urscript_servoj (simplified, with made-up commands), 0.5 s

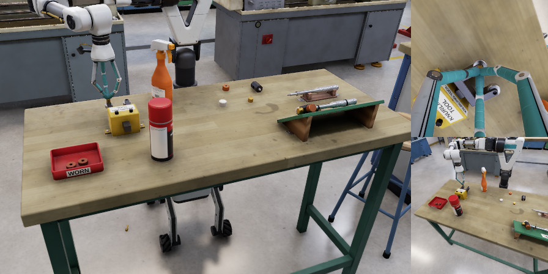R joints 108 92 -108 117 -91 90 83, 349 -412 1072, 1 -1 -100, -53 85 -1, 0, tips 0 -5 200, 4 3 199, -5 3 199. Torso joints 480. Base. Camera 1678 -504 1714, -79 29 -54, 33 94 3
servoj([1.8834, 1.6044, -1.8852, 2.0449, -1.5949, 1.5675, 1.4553])
rq_move(255)
set_thumb([0.000, -0.005, 0.200])
set_index([0.004, 0.003, 0.199])
set_middle([-0.005, 0.003, 0.199])
set_torso([0.480])
set_base([0.000, 0.000, 0.0000])

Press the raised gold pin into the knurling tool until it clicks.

servoj([1.8661, 1.6008, -1.8975, 2.0378, -1.6027, 1.5425, 1.4509])
set_thumb([0.000, 0.005, 0.196])
set_index([-0.005, -0.004, 0.196])
set_middle([0.003, -0.002, 0.195])
set_base([0.000, 0.000, -0.0001])
